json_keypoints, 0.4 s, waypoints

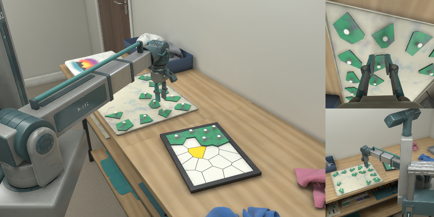R 398 591 69, 0 0 -100, -73 -68 0, 24. Base. Camera 452 -683 743, -3 87 -50, 100 2 -3
{"arm": {"points": [397.3, 591.1, 189.1, 413.9, 605.7, 69.2, 381.7, 575.9, 69.1]}, "base": [0.0, 0.0, 0.000]}

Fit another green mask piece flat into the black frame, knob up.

{"arm": {"points": [321.6, 709.1, 182.0, 335.5, 728.5, 62.1, 308.4, 690.3, 61.9]}}
